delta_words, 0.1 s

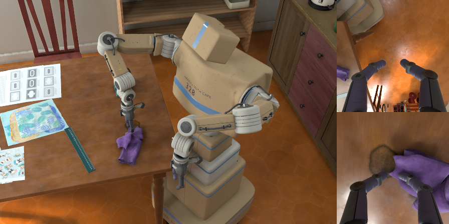R -180 1479 1326, 1 100 1, 40 0 -92, 22, tips 0 -20 146, 0 19 146. L 47 1329 900, -7 100 -3, 24 -1 -97, 30, tips 0 24 146, 0 -23 147. Base. Camera 2265, 1 72 70, 100 -1 0

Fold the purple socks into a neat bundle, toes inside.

R down 1 away 1 tipaway 0 close 2t500502500i500498502 L right 0 tipaway 0 open 1t500500500i500499500 B500500500
